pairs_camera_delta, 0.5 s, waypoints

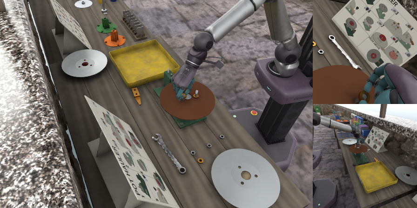R 113 -30 1068, -2 69 73, -67 53 -52, 8, tips 18 30 107, 19 62 108, 6 44 63, -10 42 56, -22 42 51. Base. Camera 1674, 1 -68 -73

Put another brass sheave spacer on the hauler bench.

position x=+35 y=+11 z=-58 rotation rx=+0.0 ry=+1.4 rz=+0.8 grip=-8 thumb thumb_x=+0 thumb_y=+7 thumb_z=-3 index index_x=+1 index_y=-9 index_z=-4 middle middle_x=+0 middle_y=+0 middle_z=+1 ring ring_x=+0 ring_y=-1 ring_z=+1 little little_x=+1 little_y=+0 little_z=+0 | base forward=+0 left=+0 turn_left=+0.0
